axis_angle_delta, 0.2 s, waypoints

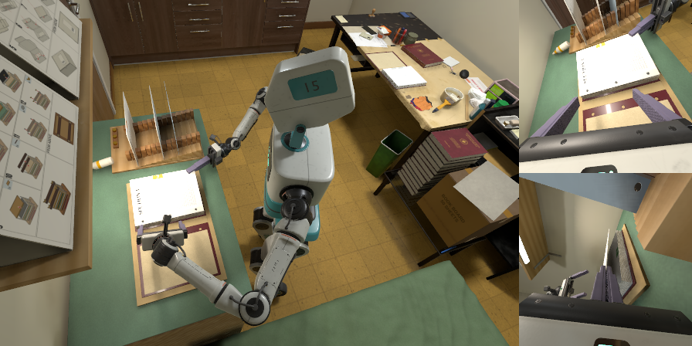R 481 -73 68, 69 72 -5, 4 -11 -99, 2. L 522 235 123, 31 -63 -71, -94 -30 -15, 128. Base. Camera 244 692 1151, -6 -59 -80, -99 -5 12

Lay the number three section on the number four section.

right position: -0.1 -0.1 0.0; rotation: 0.79 -0.60 -0.07 0.4; gripper: 0.0
left position: 0.0 0.0 0.0; rotation: -0.14 -0.04 0.99 0.1; gripper: 12.8
base: 0.0 0.0 0.0
